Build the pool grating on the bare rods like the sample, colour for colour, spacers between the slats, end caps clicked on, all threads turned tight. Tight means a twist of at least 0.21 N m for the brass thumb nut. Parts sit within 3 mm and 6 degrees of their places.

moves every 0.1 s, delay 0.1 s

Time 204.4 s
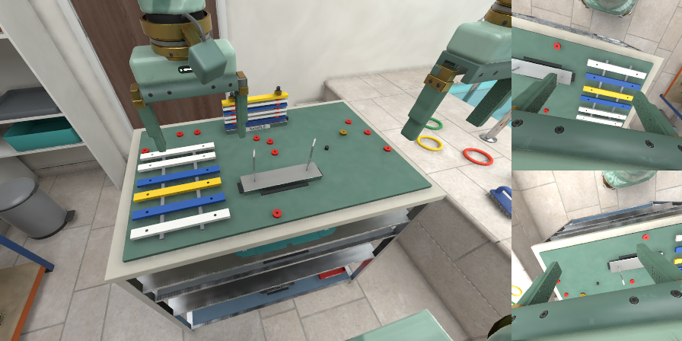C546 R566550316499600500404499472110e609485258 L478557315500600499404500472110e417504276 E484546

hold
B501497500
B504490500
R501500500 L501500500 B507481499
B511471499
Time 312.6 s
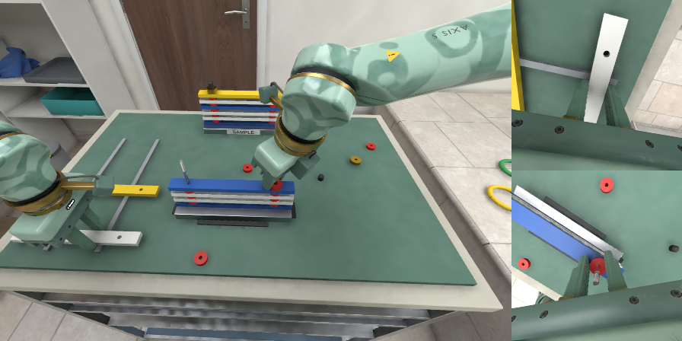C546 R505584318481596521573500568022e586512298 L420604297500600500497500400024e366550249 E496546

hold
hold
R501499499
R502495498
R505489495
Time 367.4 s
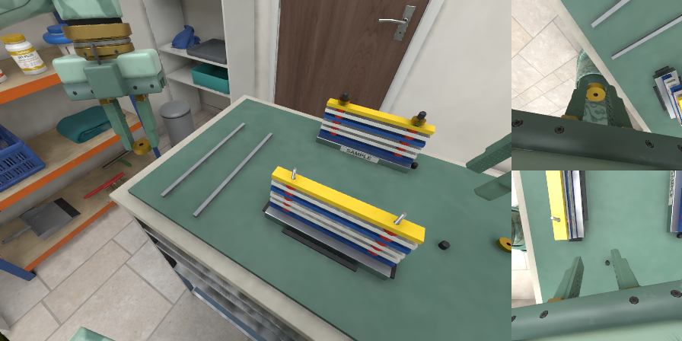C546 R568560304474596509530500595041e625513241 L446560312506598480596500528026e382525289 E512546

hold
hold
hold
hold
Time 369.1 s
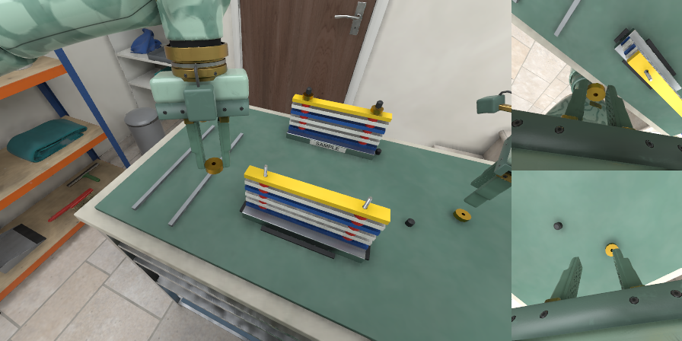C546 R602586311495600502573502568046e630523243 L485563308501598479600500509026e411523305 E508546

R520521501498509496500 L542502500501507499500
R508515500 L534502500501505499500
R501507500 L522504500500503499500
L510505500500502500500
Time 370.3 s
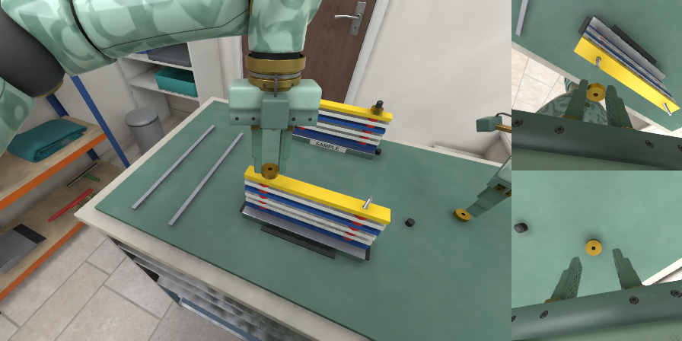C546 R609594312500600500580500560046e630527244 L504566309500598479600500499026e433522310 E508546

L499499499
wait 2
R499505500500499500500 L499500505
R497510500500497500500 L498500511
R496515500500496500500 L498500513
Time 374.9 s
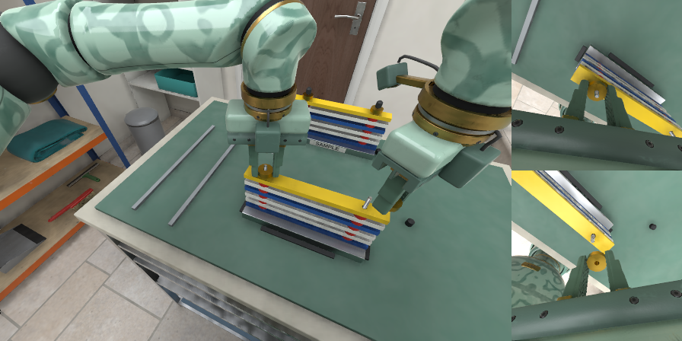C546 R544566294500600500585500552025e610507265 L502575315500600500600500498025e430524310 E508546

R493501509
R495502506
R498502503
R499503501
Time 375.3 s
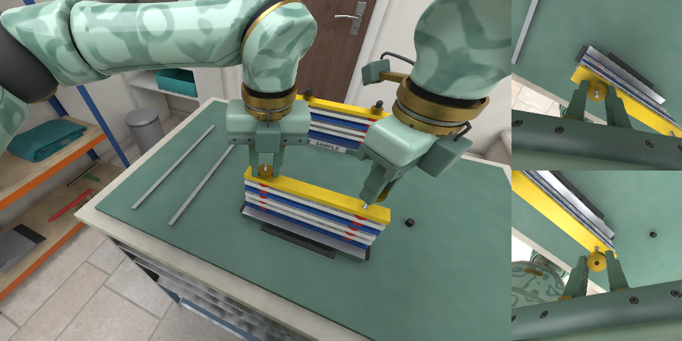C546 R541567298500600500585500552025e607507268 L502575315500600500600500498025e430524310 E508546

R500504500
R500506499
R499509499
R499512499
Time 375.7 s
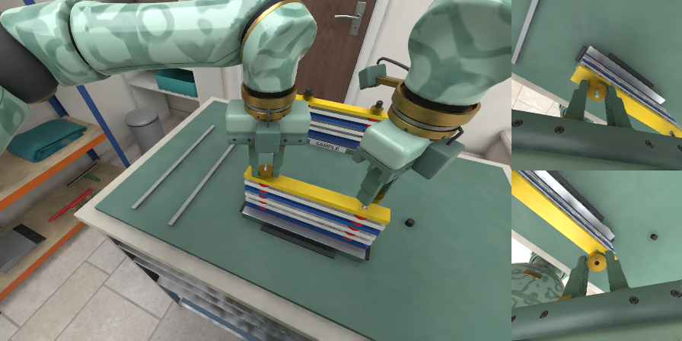C546 R541569299500600500585500552025e607508269 L502575315500600500600500498025e430524310 E508546

R500510499
R500507499
R499505499
R499503500
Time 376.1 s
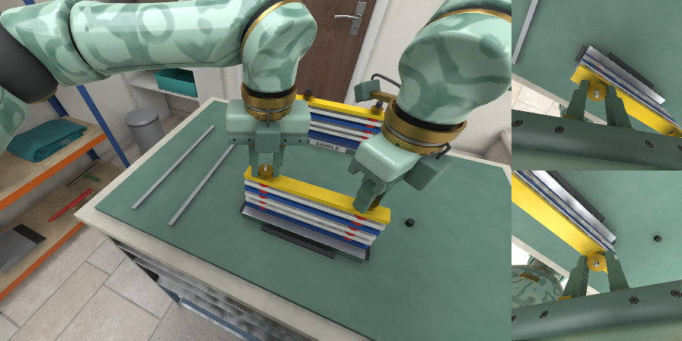C546 R541573298500600500585500552025e608511270 L502575315500600500600500498025e430524310 E508546

hold
hold
R500500500500501500500
R500500500500506500500 L499499500500504500500
R500499500500524500500 L499500500500522500500
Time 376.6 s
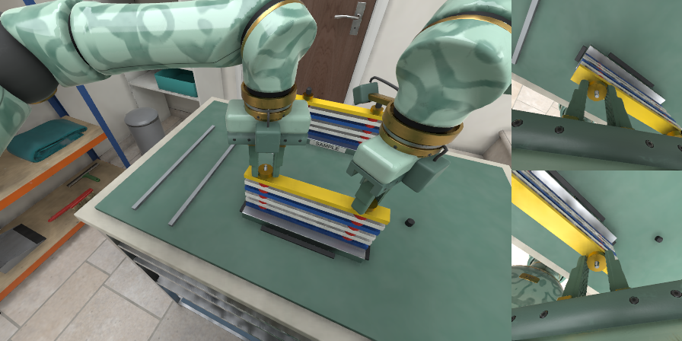C546 R541574298500600500586500552025e608511270 L502575315500600500600500498025e430524310 E508546

R500499500500542500500e499499500 L499500500500542501500
R500499500500551500500 L499500500500552501500
R500499499500552501500 L499500500500553501500
R500499499501552501500 L499500500500553501500
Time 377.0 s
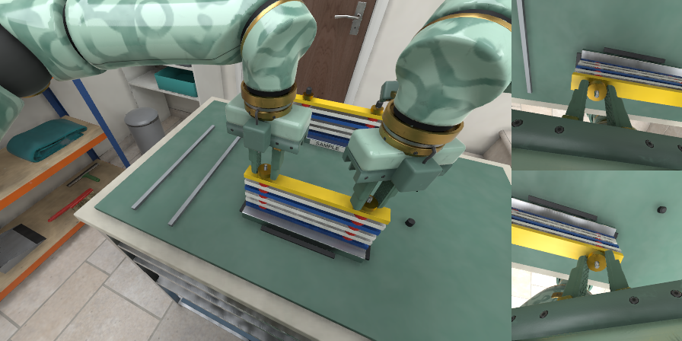C546 R541573298500600500600500500025e607511271 L502574315501600500585500448025e430522310 E508546

R499499499501553501500 L499500500500553501500
R499499499500553501500 L499500500501553501500
R499499499500553501500 L499500500501553501500
R499499499500552501500 L499500500501553501500
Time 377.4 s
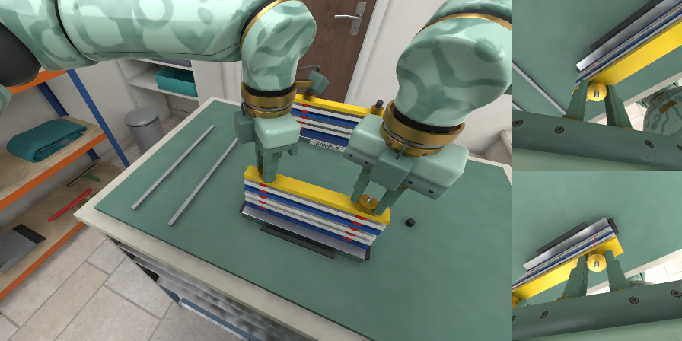C546 R541574298501600500563499422025e608514271 L502574315500600499513499401025e430517308 E508546

R499499500501552501500e501504501 L499500500501554500500
R499500500501552501500 L499500500501553501500
R499500500501553501500 L499500500501552501500
R499499500501553501500 L499500500500552500500
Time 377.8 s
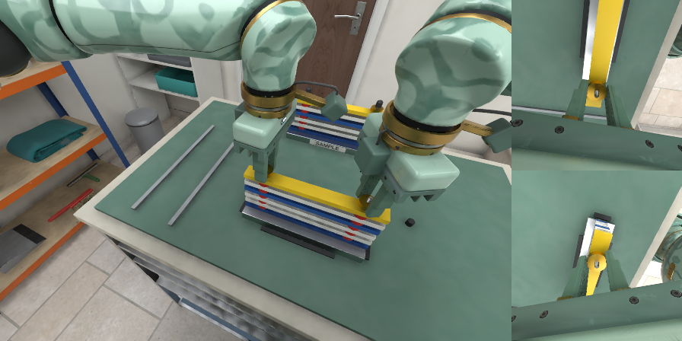C546 R541574298501600499498499400025e608515272 L502575315500600499445500416025e430515308 E508546

R498499500501548501500e501504501 L499500500500549500500
R498499500501530501500 L499500500501531501500
R499499501501511501500
L499500500500502500500
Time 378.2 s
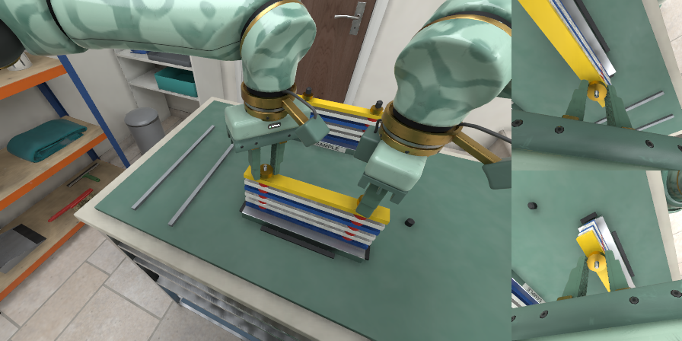C546 R541574298500600499436500423025e609518273 L502575315500600500405500468025e430513307 E508546

hold
hold
R499500501501477500510 L499500500500477500510
R499500501501455500500 L499500500500455500500
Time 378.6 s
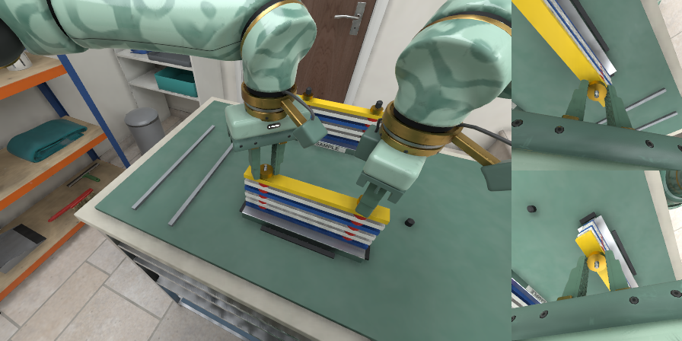C546 R541574298500600499436500423025e609518273 L502575315500600500405500469025e430513307 E508546

R499500500500447500500 L499499500500447500500e499508503
R500499499500447500500 L500499500500447499500
R500499499500447499500 L501499499500447499500
R500499499500447499500 L500500499500447500500
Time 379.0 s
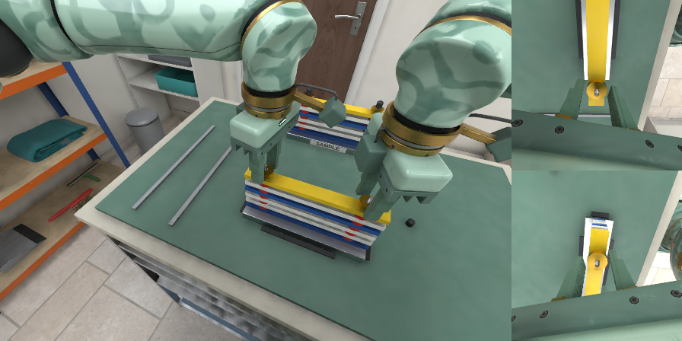C546 R541574298500600500514500401035e608515272 L502575315500600499460500409035e430517308 E508546

R500500500500447499500 L500500500500448500500
R500500500500447499500e499491497 L500500499500447499500
R500499499500447500500 L500499499500447499500
R499499499500447500500 L499499499500447500500
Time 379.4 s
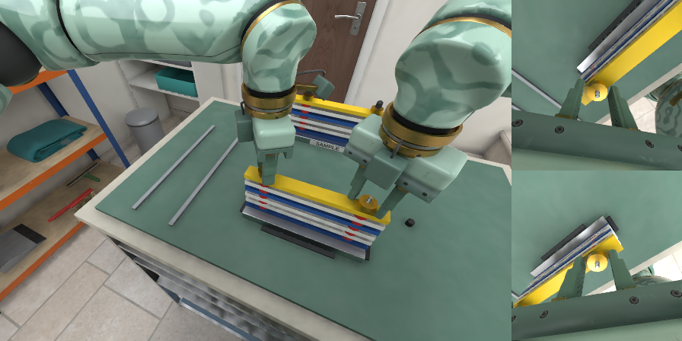C546 R541574298500600500574500433035e608513271 L502575315500600500528500404035e429519309 E508546

R500500499500447499500 L500500500500447500500
R500500500500448499500 L500500500500448500500
R500499500500448499500 L500500500500448500500
R500499499500447499500 L500499499500447499500
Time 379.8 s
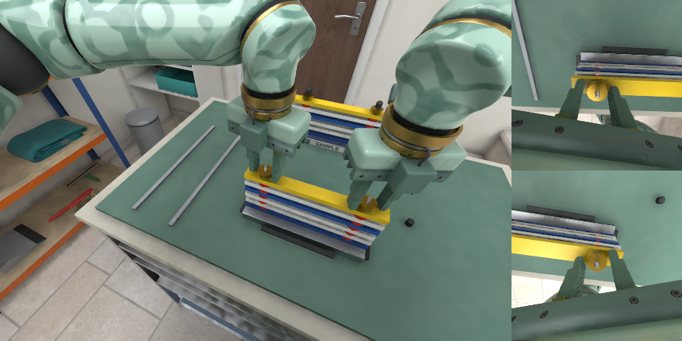C546 R541574298500600500599500517035e608511270 L502575315500600500593500462035e430523310 E508546

R500499499500447500500 L500499499500447499500e500513503
R500499500499448500500 L500500499500447500500
R500500500500448499500 L500500500500447500500
R500500499500447499500 L500499500500448500500
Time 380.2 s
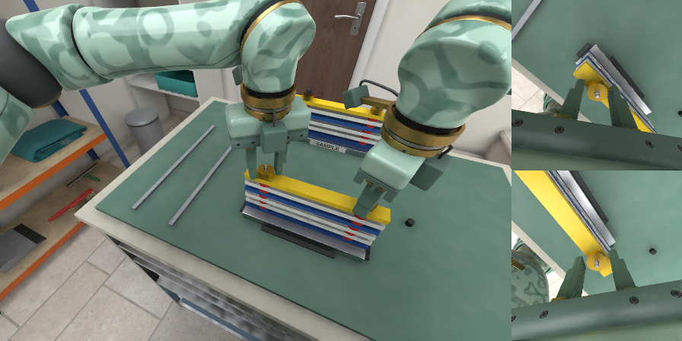C546 R541574298500600500564500577035e608510270 L502575315500600500595500532035e430526311 E508546

R500500499500447499500 L499499499500448500500
R500499500500448500500e498495498 L500500499500448500500
R500499500500448500500 L500500499500448499500
R500499499500447499500 L500500499500447499500
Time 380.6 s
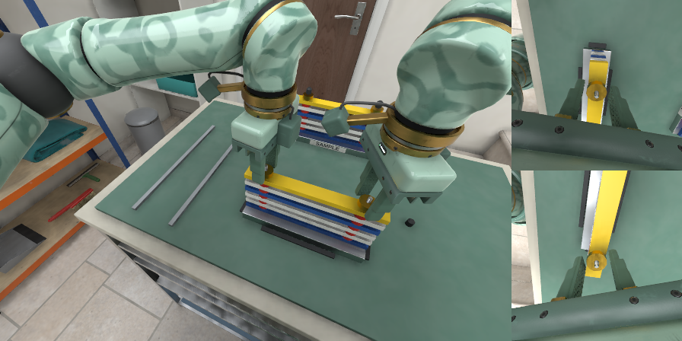C546 R541574298500600500490500599035e607509269 L502575315500600500544500590035e431530311 E508546

R499500499500447499500 L500500499500447500500
R499500499499454499481 L500499500500455500481
R500499500500492500500 L500500500500492500500
R500499500500532501500 L500500500500532500500
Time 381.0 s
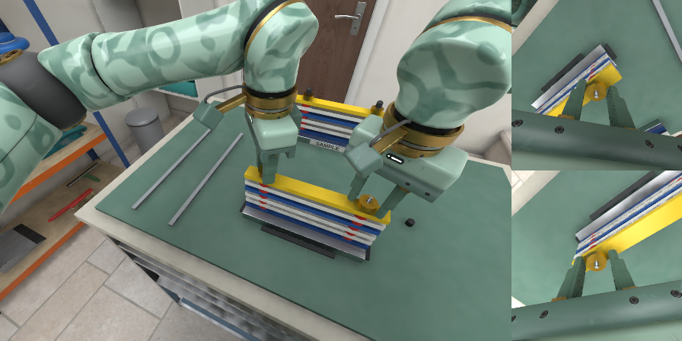C546 R541574298500600500424500565026e607508269 L502575315499600500470500595026e432535312 E508546

R500499500500549501500 L500500500500550500500
R500499500500553500500e501500500 L500500500500553500500
R500499500500553500500 L500500500501553501500
R500499500501553501500 L500500500501553501500
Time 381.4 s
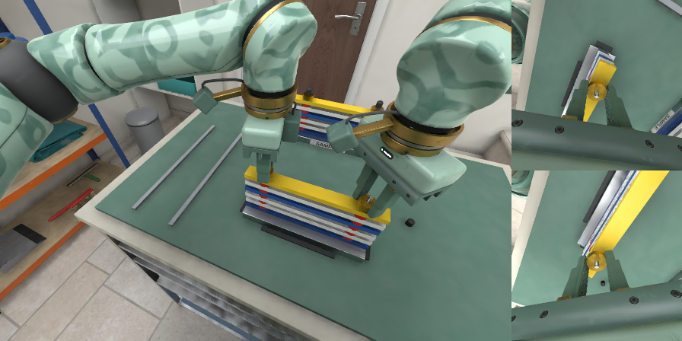C546 R541574298500600500475500597025e607509270 L502575315500600500530500595025e431531312 E508546

R500499500501553501500 L500500500500553501500
R500499500501553501500 L500500499500553501500e499494499
R500499500501553500500e500500500 L499500499501553500500
R500499500500553500500 L499500499500553500500
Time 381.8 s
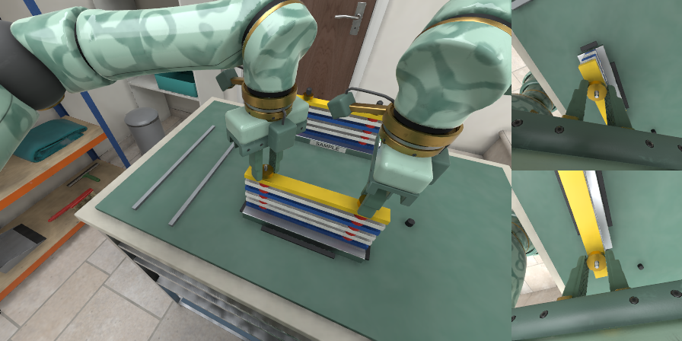C546 R541574298500600500552500585025e608510270 L502575315500600500590500544025e430527311 E508546

R500499500500553501500 L499500499500553501500
R500499499501553501500 L499500499501553501500
R500499499501553500500 L499500499501552501500
R500499499500553500500 L499500499500552501500
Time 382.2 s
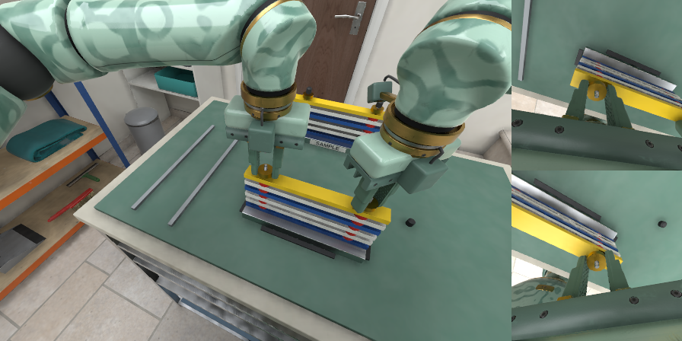C546 R541574298500600500598500521025e608511270 L502574315501600500594499466025e429523310 E508546

R500499499500553501500e501501500 L499500499500553501500
R500499499500552501500 L499500499501553501500
R500499499500552501500 L499500499501552501500
R500499499500553501500 L499500499501552501500
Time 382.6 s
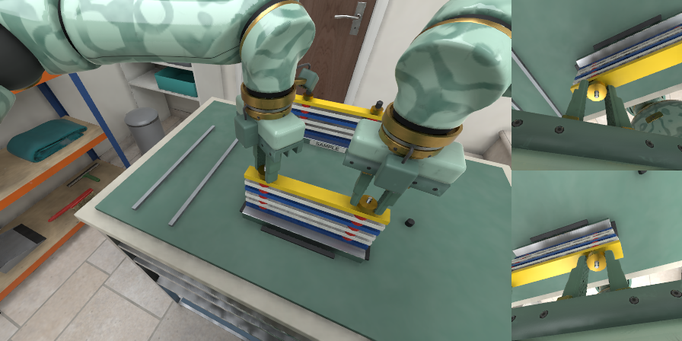C546 R541574298500600500583500445025e608513271 L502575315501600500541499409025e429519309 E508546

R499499500501553501500 L498500499501553501500
R499499500501553501500 L498500500501553501500
R499499500501553501500 L499500500501553501500
R499499500501552501500e502504500 L499500500501552501500
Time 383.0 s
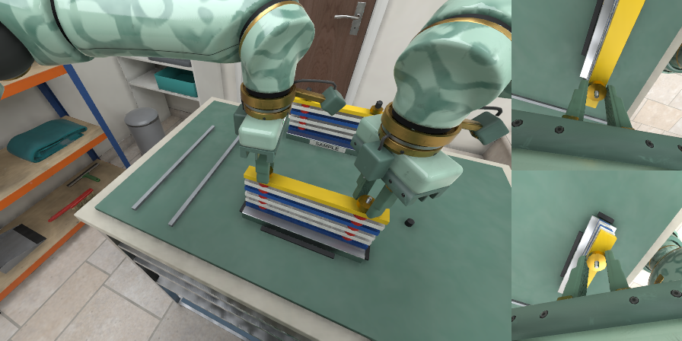C546 R541574298500600499518499402025e608515272 L502575315501600499463500407025e429516308 E508546

R499499500501553501500 L499500500501553501500
R499499500501549501500 L499500500501549501500
R499499500501531501500 L499500500501531501500
hold
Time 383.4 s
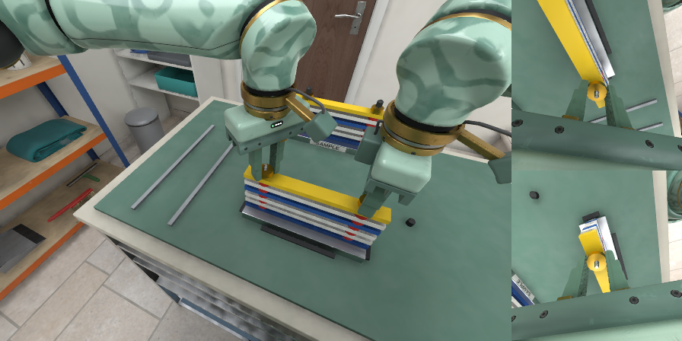C546 R541574298500600499444500417025e609517272 L502574314500600499409500459025e430513307 E508546

R499499500500501500500
R499499500500500500500 L499500500500500500500
hold
R499499500500496500510 L499500500500496500510
R499499500500477500500 L499500500500478500500
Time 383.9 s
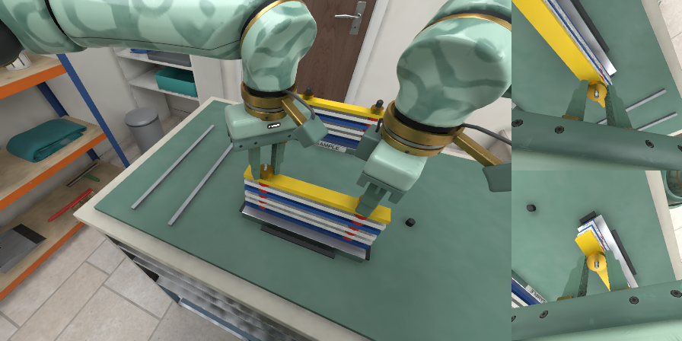C546 R541574298500600500436500423025e609517273 L502574315500600500405500468025e430513307 E508546

R500499500500458499500 L499500500500458500500
R500500499500449499500 L500499499500449500500
R500500499500447500500e499492497 L500499499500447500500
R500500499500447499500 L500499499500447499500
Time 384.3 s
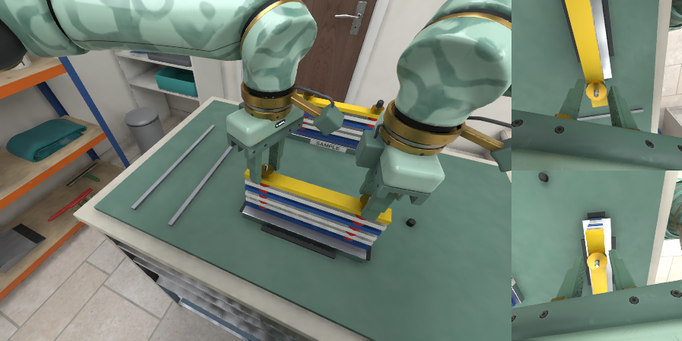C546 R541573298500600500483500401035e609516272 L502575315500600500434500425035e430514307 E508546

R500499499500447499500 L500499500500447499500e500509503
R500499499499447499500 L500500500500448500500
R500500500500448499500 L500500500500448500500
R500500500500448500500 L500500499500447499500
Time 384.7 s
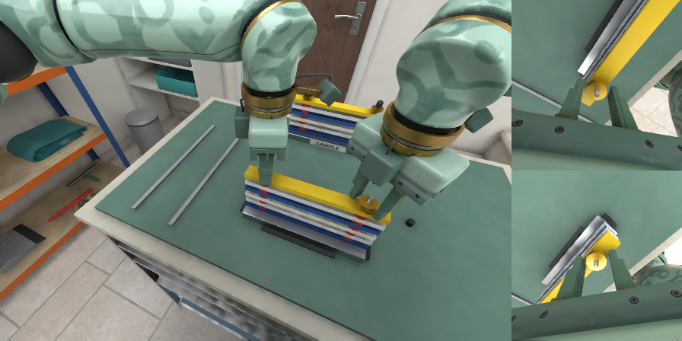C546 R541574298500600500560499420035e608513271 L502575315500600500508500400035e430517308 E508546

R500499499500447500500 L500499499500447499500
R500499500500447499500 L500499499500447500500
R500500500500447499500 L500500500500447500500
R500500499500447500500 L500500500500447500500
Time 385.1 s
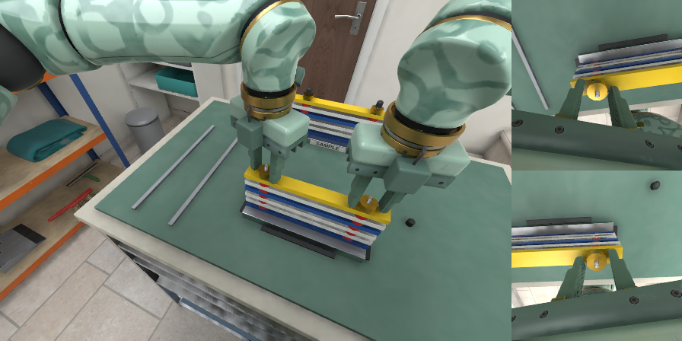C546 R541574298500600500599500487035e608512271 L502575315500600500577500436035e430520309 E508546

R500499499500447500500e498495498 L499500500500447500500
R500499500500448499500 L500499499500448500500
R499499500500447499500 L500499499500447499500e502513503
R500500499500447499500 L500500499500447499500
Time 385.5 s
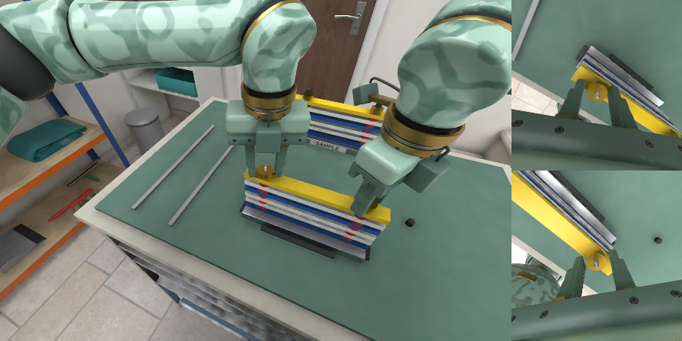C546 R541574298500600500572500570035e607510270 L502575315500600500598500521035e430526311 E508546

R500500499500447499500 L499500500500447500500
R500499499500447500500 L500499500500447500500
R500499500499447500500 L500500499500447500500
R500499500499448499500 L500500499500448500500
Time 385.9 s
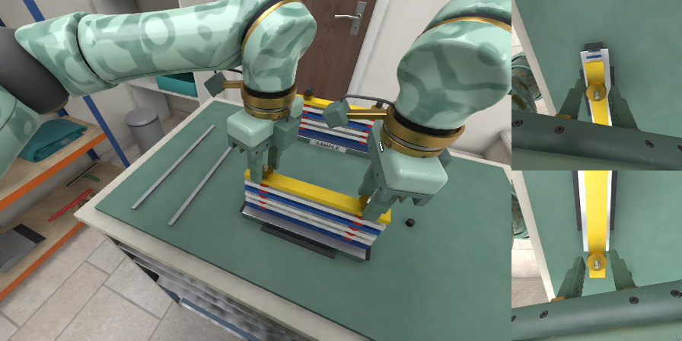C546 R541574298500600501509500600035e607509269 L502575315500600500560500580035e430529311 E508546

R499500499500447499500e497494499 L500500500500448500500
R500500499500448500500 L500499500500448499500
R500499499500454500481 L500499499500454499481
R500499500500492500500 L500500499500492500500
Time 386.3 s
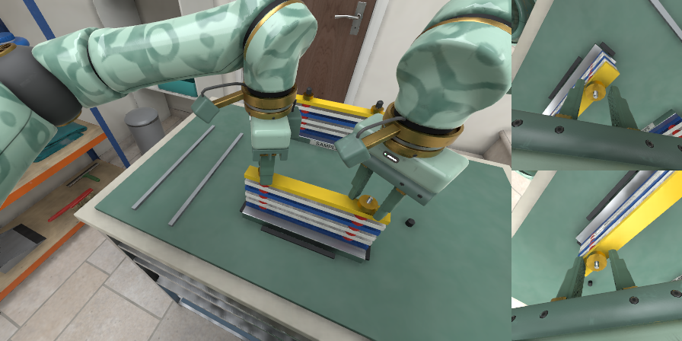C546 R541574298500600500435500576035e607508269 L502575315500600500485500599035e431534312 E508546

R500500500500532500500 L500500500500532501500
R500500500500550500500 L500500500500550501500
R500500500500553501500 L500500500501553500500
R500500500500553501500e501501500 L500500500501553500500
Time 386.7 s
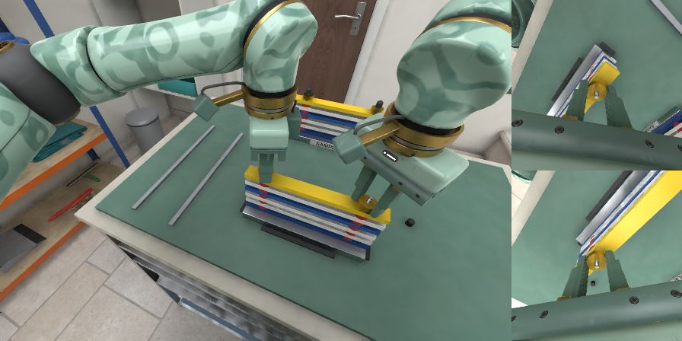C546 R541574298500600500456500590025e607508269 L502575315500600500510500599025e431532312 E508546

R500500500500553501500 L500500500501553501500
R500500500501552500500 L500500499501553501500e500493499
R500500500501552500500 L500500499500552501500
R500500500501553501500 L500500499500553501500
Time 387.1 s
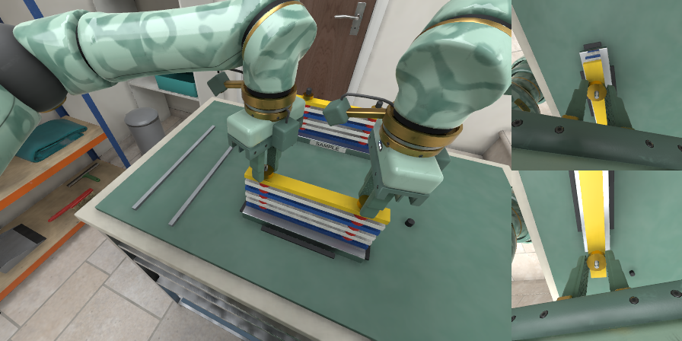C546 R541574298500600500534500594025e607509270 L502575315500600500579500561025e430527311 E508546

R500500500501553501500 L500500499500553501500
R500500500501553501500 L499500499500553501500
R500500500500553501500e500500500 L499500499500553501500
R500500499500552501500 L499500499500552501500
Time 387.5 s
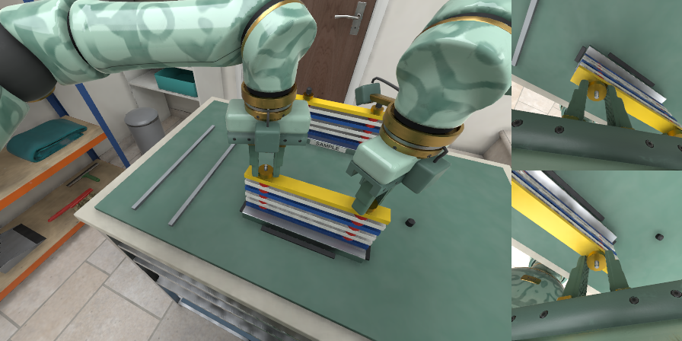C546 R541574298500600500592500540025e608511270 L502575315501600500599499485025e430523310 E508546

R500500499500553500500 L499500499500553501500
R500500499500553500500 L499500499501553501500
R500500499500553501500 L498500499501552501500
R500500499501553501500 L498500499501553501500
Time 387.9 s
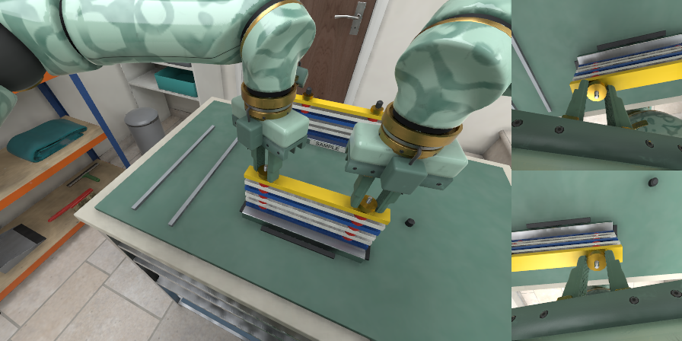C546 R541574298501600500589499453025e608513271 L503575315501600500550499414025e429519309 E508546

R500500499501553501500 L498500499501553501500
R500500500500553501500 L498500499501553501500
R499499500500552501500 L498500500501552501500
R499499500500553500500e500501501 L498500500501553501500
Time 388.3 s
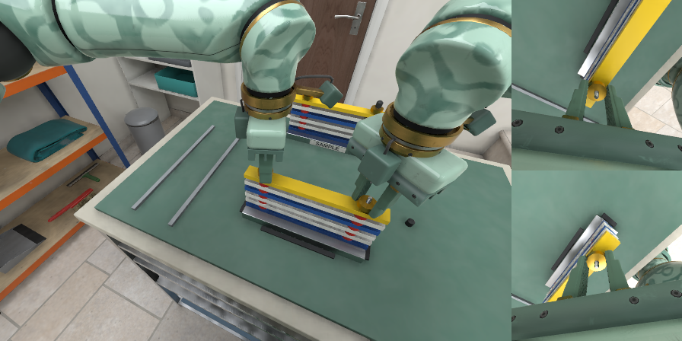C546 R541574298500600500538500407025e608515272 L503575315501600499483500402025e429516308 E508546

R499499500501553500500 L498500500501552501500
R499499500501553501500 L498500500501553501500
R499499500501549501500 L498500500501549501500
R499499500500531501500 L499500500501530501500
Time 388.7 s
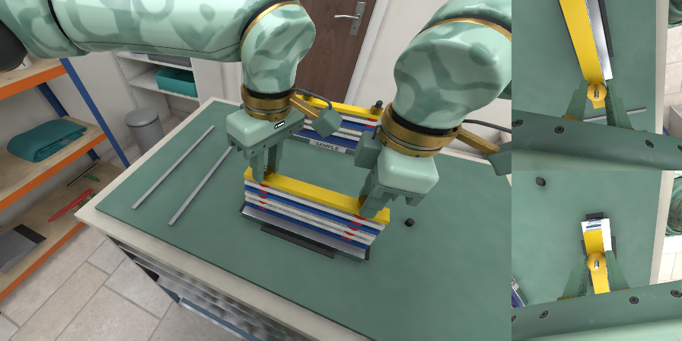C546 R541574298500600500459500409025e608517272 L502575315501600499417500444025e430514307 E508546

L499500500501511501500
hold
hold
R499499500500478500510 L499500500500477500510
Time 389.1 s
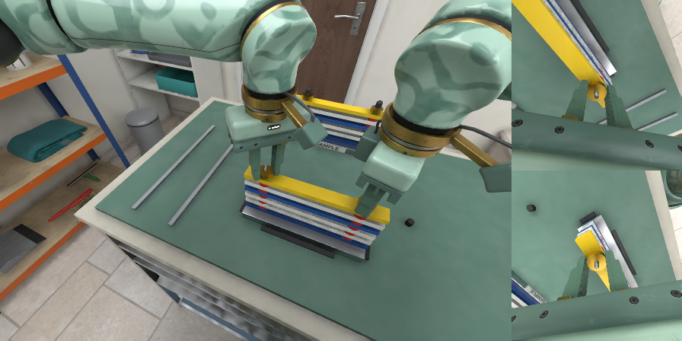C546 R541574298500600499436500423025e609518273 L502575315500600500405500469025e430513307 E508546

R499499500500455500500 L499500500500455500500
R499499500500447500500 L499500500500448500500
R500500499500447499500 L500499500500447500500
R501500499500447499500 L500499500500447500500e499508503
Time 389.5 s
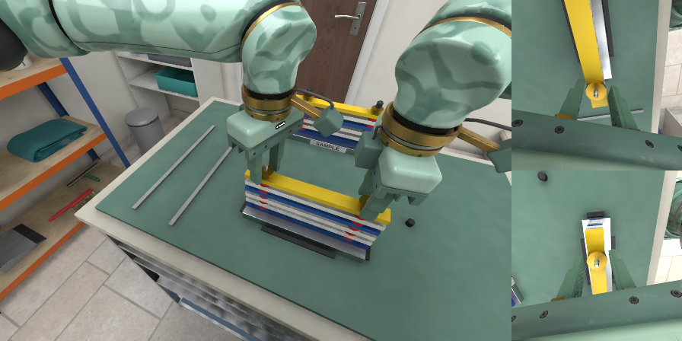C546 R541574298500600500493500400035e608516272 L502575315500600500442500419035e430515307 E508546

R500500499500447500500e499493497 L500500500500447499500
R500500500500447500500 L500500500500447499500
R500499499500447499500 L500499499500447500500
R500499499500447499500 L499500499500447500500
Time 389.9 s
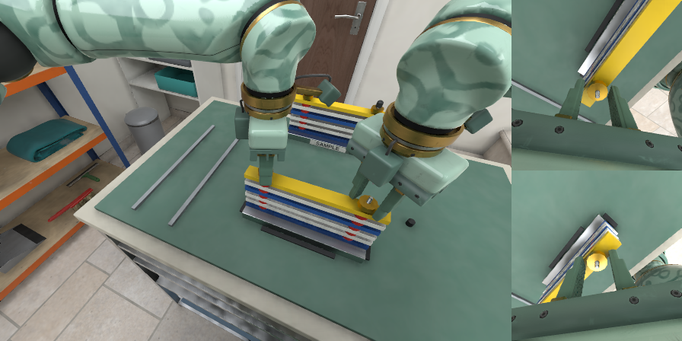C546 R541574298500600500567500426035e608513271 L502575315500600500518500402035e430518308 E508546

R500499500500447499500 L500500500500447500500
R500499500500448499500 L500499500500448499500
R500500499500447500500 L500499499500447499500
R499500499500447500500 L500500499500447500500
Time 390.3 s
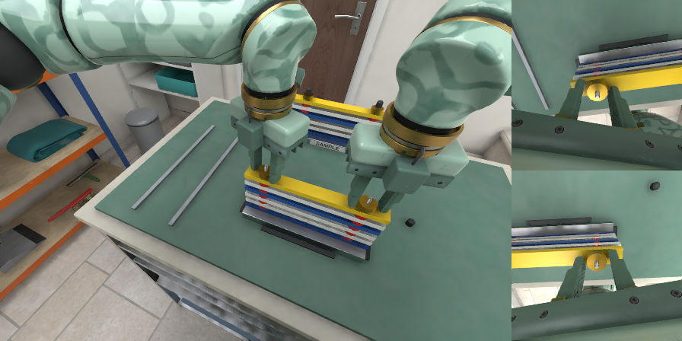C546 R541574298500600500600500497035e608512270 L502575315501600500583499445035e429521309 E508546

R500500500500447499500e498493498 L500500499500447500500
R500499500500448499500 L500500499500448500500e501512503
R499499499500448499500 L499499500500448500500
R500500499500448499500 L500500500500448500500
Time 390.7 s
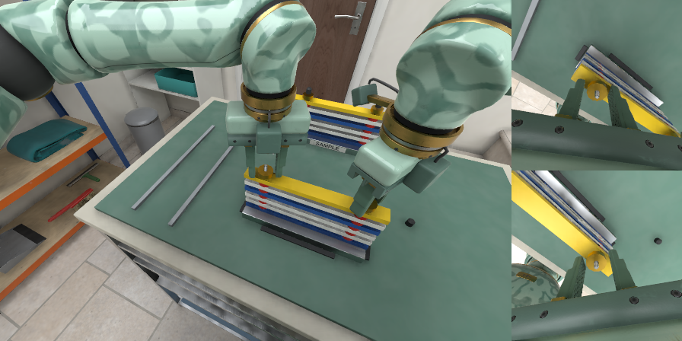C546 R541574298500600500578500562035e607510270 L502575315500600500599500512035e430524310 E508546

R500499500500447500500 L500500500500447500500
R500499500499447500500 L500500499500447499500
R500500499499447499500 L500499499500448499500
R500500499500447499500 L499499500500448500500
